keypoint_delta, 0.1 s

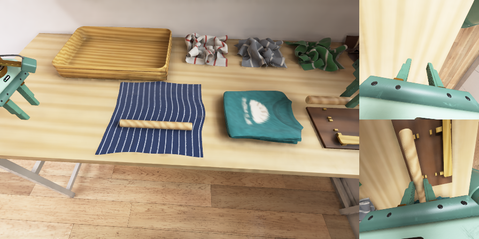R 480 371 335, 0 100 0, -6 0 -100, 23. L -412 372 303, -2 100 -1, -5 -1 -100, 40. Base. Head 3 54. Camera 1237, 0 81 58, 100 0 0

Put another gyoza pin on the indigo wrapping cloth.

R464496500498501494499501504 L500500500 B500500500
